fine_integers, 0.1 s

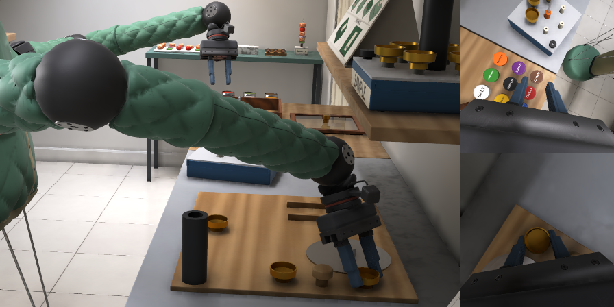R 897 -349 29, 34 -34 -88, -71 -71 0, 46. L 571 599 198, 12 -47 -88, -97 -25 1, 37. Base. Camera 712 -1442 547, -5 96 -27, 100 6 3
89748,-34881,2923,26557,-10965,6749,4567,57103,59899,19762,21991,-16964,5559,3664,0,0,0

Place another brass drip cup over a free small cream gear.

89668,-34718,3396,26562,-10971,6749,3533,57107,59893,19765,21992,-16963,5560,3664,-1,-3,1
